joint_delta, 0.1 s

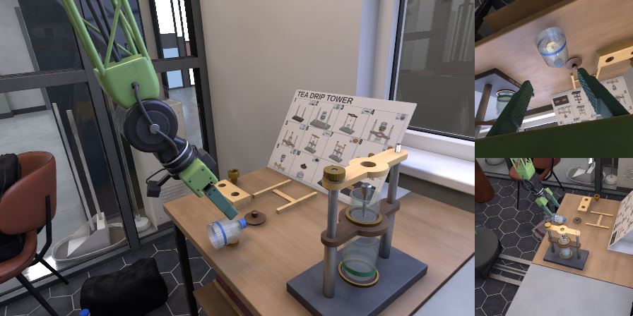R joints -3 49 119 6 -19 2, 879 35 124, 52 -1 -86, 8 100 4, 79. Torso joints 736. Base. Camera 625 -455 445, 49 79 -37, 83 -55 -8

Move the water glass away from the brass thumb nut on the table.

R492507509496470466500 B500500500
